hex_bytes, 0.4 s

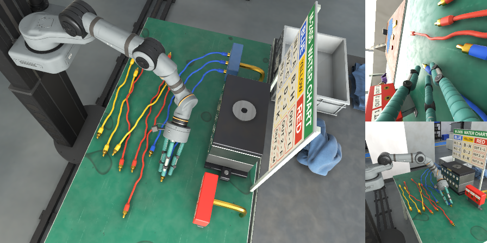R -11 1056 344, -25 58 -78, -73 41 54, 33. Base. Camera 1081, 5 88 48, 100 -6 0

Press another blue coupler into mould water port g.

7DB81B82D800800800D25800800800
